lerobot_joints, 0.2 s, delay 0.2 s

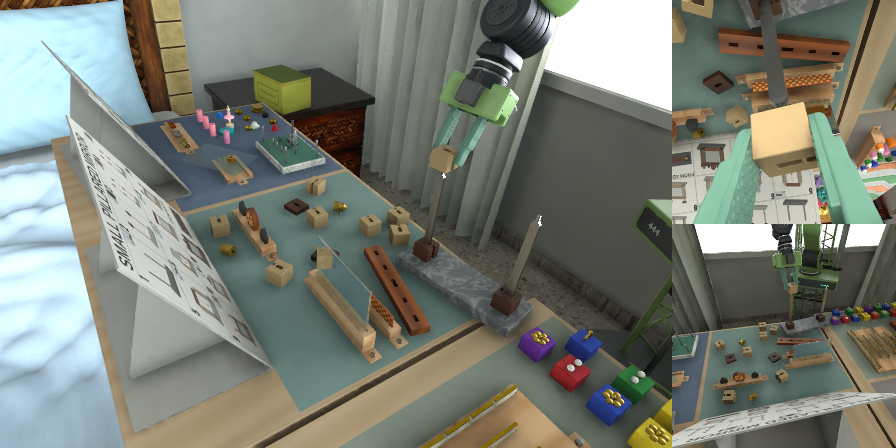R joints 6 20 127 66 23 -105, 723 21 236, 40 32 -86, -63 78 0, 35. Torso joints 573. Base. Camera 957 686 585, -6 -80 -59, -100 4 4
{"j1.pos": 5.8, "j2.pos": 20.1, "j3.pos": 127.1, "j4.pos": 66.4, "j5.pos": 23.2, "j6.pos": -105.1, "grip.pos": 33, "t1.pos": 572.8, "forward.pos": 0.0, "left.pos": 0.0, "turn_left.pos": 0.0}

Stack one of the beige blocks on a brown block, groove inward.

{"j1.pos": 5.8, "j2.pos": 20.7, "j3.pos": 127.5, "j4.pos": 68.4, "j5.pos": 22.8, "j6.pos": -107.3, "grip.pos": 0, "t1.pos": 572.9, "forward.pos": 0.0, "left.pos": 0.1, "turn_left.pos": 0.0}
